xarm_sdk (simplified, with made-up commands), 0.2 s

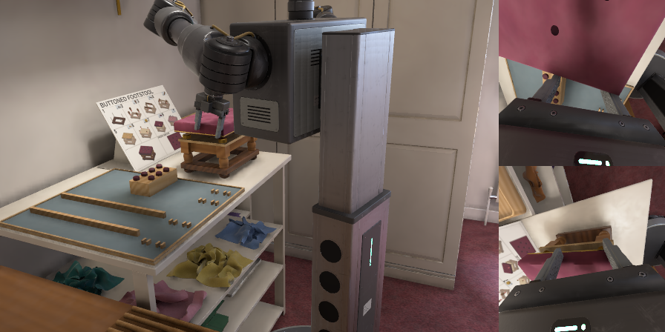R 546 -360 183, 24 5 -97, -94 -23 -25, 75. L 479 -67 184, 24 7 -97, -95 -21 -25, 75. Base. Camera -614 975 575, 62 -71 -33, -76 -65 -3
right.set_servo_cartesian([545.8, -359.7, 182.9, -165.5, -0.3, -76.6])
right.set_gripper_position(583)
left.set_servo_cartesian([478.6, -66.6, 184.1, -165.7, 1.1, -77.2])
left.set_gripper_position(583)
base.move(0.0, 0.0, 0.0)

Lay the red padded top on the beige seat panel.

right.set_servo_cartesian([543.2, -357.1, 182.5, -165.7, -0.1, -76.5])
right.set_gripper_position(580)
left.set_servo_cartesian([476.4, -75.0, 184.0, -165.4, 0.3, -76.8])
left.set_gripper_position(579)
